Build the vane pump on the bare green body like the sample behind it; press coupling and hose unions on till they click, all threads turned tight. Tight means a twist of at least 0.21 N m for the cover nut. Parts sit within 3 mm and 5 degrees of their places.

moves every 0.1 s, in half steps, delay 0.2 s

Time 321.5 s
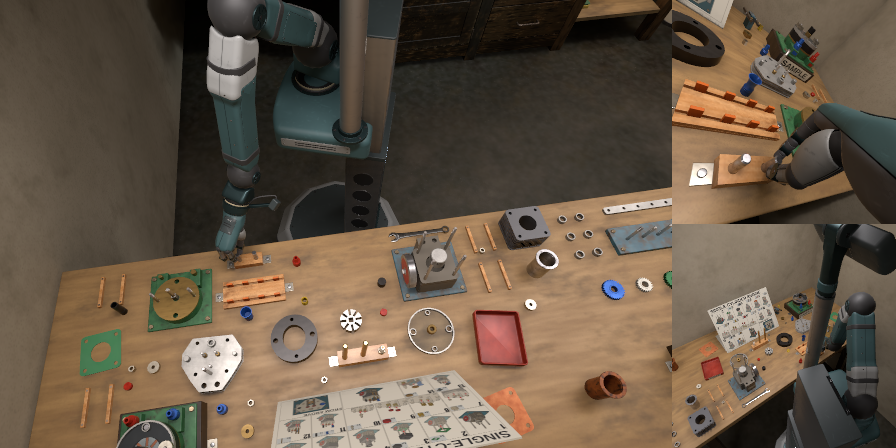C561 R432741365497600494453493412001t515534625i516557627m506543574e456606418

R500470500i501492497
R498440499t501511497i501490497m500500497
R497414497m500500497
R490406489m500500497
R469420467500502500500t502510497m500500497
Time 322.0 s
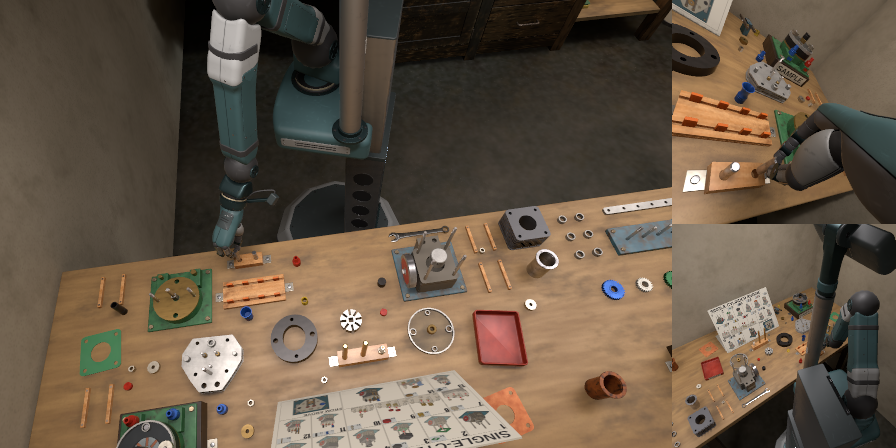C561 R432732364497600494453493412000t515534625i516556626m506544570e459601422

R448446444500504500500
R436472428501504498500m500500497
R434488423500504500500
R432494422500504500500m500500497
R429494423500504500500
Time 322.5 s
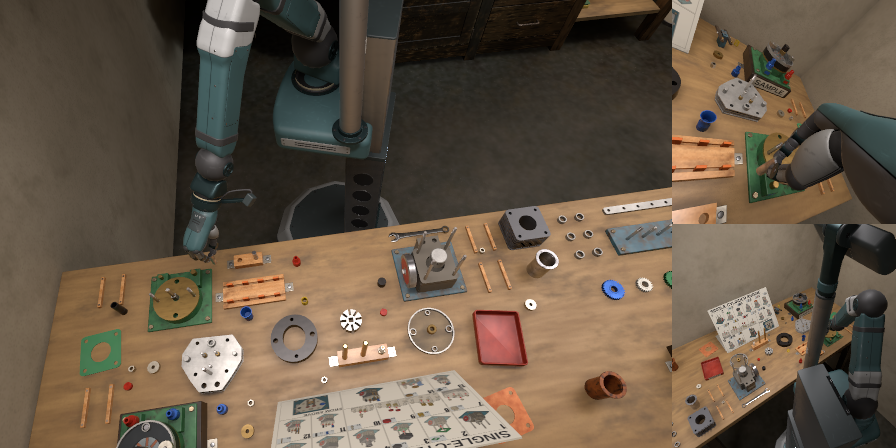C561 R419717349497600494450493413000t515534625i516555626m506544566e459597427

R429492423499504502500
R432492426497504501500m500501498
R444492438
R458494455
R477496477
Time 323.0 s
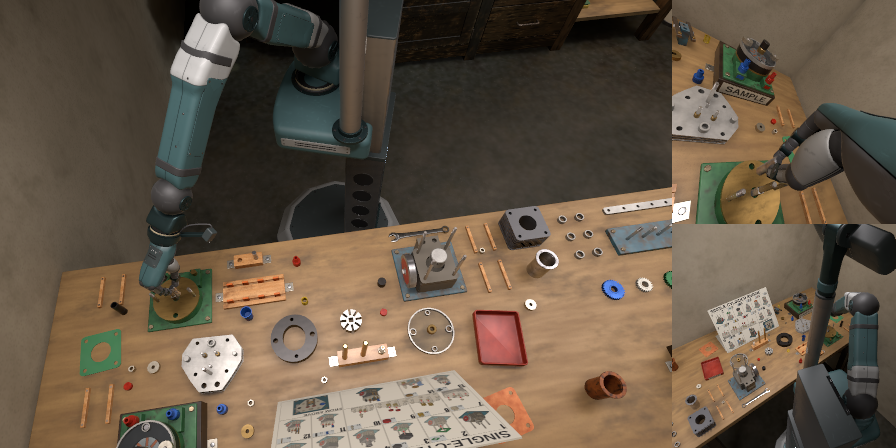C561 R403715331497600495448494415001t515534625i516555626m506544563e453607419

hold
hold
hold
R498518499
R499538497500500500500
